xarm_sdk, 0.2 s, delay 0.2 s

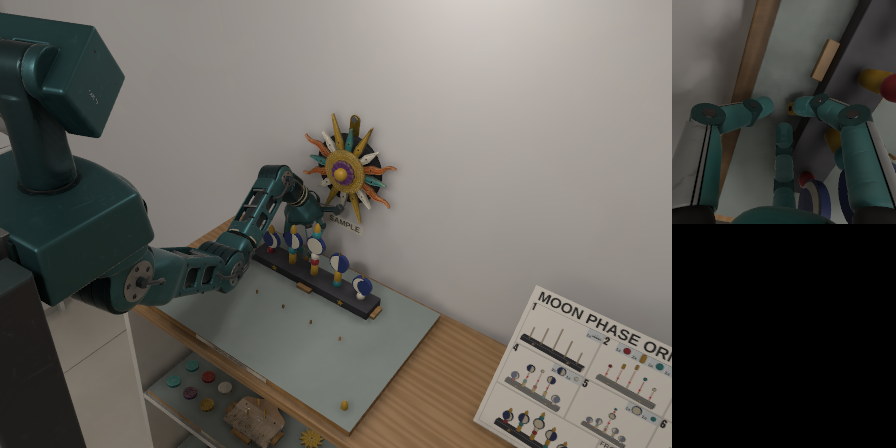R 678 21 54, 1 -18 -98, -98 21 -5, 24, tips 0 -21 151, 17 10 151, -17 10 151. Base. Camera -302 -552 952, 72 37 -58, 50 -86 8
arm.set_servo_cartesian([677.6, 21.5, 53.7, -177.0, -9.9, -102.5])
arm.set_gripper_position(135)
arm.move_thumb(0.0, -21.1, 151.2)
arm.move_index(16.9, 9.8, 151.1)
arm.move_middle(-16.9, 9.8, 151.2)
base.move(0.0, 0.0, 0.0)

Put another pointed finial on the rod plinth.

arm.set_servo_cartesian([675.8, 19.2, 38.1, -179.6, -10.8, -98.1])
arm.set_gripper_position(117)
arm.move_thumb(0.0, -18.8, 151.3)
arm.move_index(13.9, 7.8, 150.5)
arm.move_middle(-14.0, 7.8, 150.6)
